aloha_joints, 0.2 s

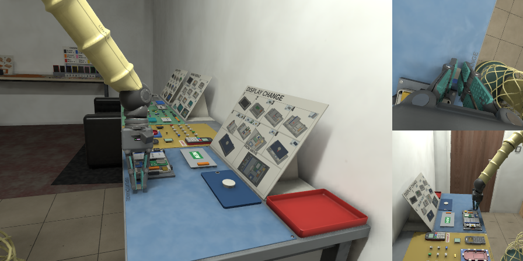R joints 155 -5 20 119 -26 -44 126, 607 -91 24, 2 -25 -97, -100 -7 0, 13. Torso joints 435. Base. Camera 613 -692 354, 23 93 -29, 97 -23 5
[2.708, -0.087, 0.346, 2.075, -0.462, -0.759, 2.206, 0.12, 0.435, 0.000, 0.000, 0.000]

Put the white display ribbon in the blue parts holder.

[2.706, -0.088, 0.345, 2.075, -0.462, -0.757, 2.206, 0.21, 0.435, 0.000, 0.000, 0.000]
